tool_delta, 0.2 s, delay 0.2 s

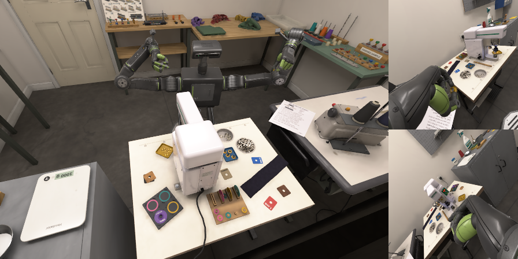R -126 490 927, 85 24 -46, -50 15 -85, 0, tips 21 44 80, 17 48 125, 6 44 74, -10 40 66, -22 39 60. L 463 474 894, -38 91 -15, 13 22 97, 6, tips 18 -31 107, 19 -61 108, 6 -44 68, -10 -41 61, -21 -40 55. Base. Camera 1515, 3 73 68, 100 -4 0

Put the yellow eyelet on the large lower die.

R493502501500500500500t500500500i500500500m500500501r500500500l500500500 L497501507500500500498t501499499i500502499m500500500r500500500l500500500 B500500500
